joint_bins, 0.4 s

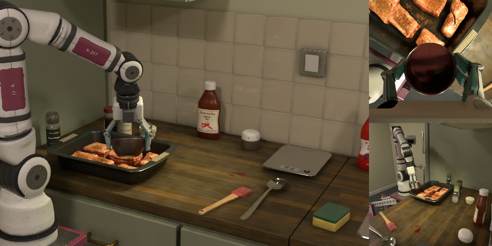R joints 12 -10 -22 129 8 56 108, 597 -149 121, 15 11 -98, 58 -82 0, 98. Torso joints 323. Camera -805 -1067 754, 84 44 -32, 47 -88 1

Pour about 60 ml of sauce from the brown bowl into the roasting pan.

126 133 138 121 111 137 149 178 128
